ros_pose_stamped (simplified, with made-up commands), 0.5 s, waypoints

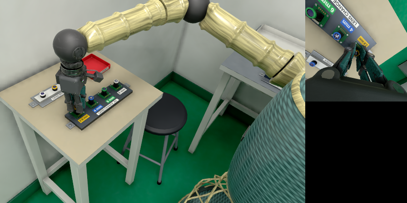R 693 267 854, -1 0 -100, -46 89 1, 14. Base. Camera 230 625 1480, 33 -63 -71, -80 -59 15
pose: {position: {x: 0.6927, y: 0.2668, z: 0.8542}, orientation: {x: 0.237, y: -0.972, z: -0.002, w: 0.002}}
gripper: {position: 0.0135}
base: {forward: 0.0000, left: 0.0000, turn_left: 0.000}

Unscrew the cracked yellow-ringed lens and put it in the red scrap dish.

pose: {position: {x: 0.6929, y: 0.2667, z: 0.8550}, orientation: {x: 0.484, y: -0.875, z: -0.001, w: 0.001}}
gripper: {position: 0.0090}
base: {forward: 0.0002, left: 0.0000, turn_left: 0.000}
